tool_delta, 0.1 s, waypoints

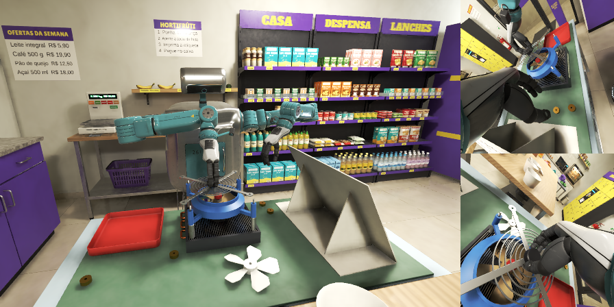R -59 306 723, 0 100 0, 5 0 -100, 29, tips 15 22 124, 24 65 125, 7 68 126. L 164 295 900, 0 100 0, 68 0 73, 42, tips 15 -18 124, 24 -75 125, 7 -75 125. Base. Camera 1291, 0 28 96, 100 1 0

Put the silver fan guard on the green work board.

R452552501500500500486t502528492i498488497m499486495 L500500500500500500501t500500500i501500500m500500500 B500500500
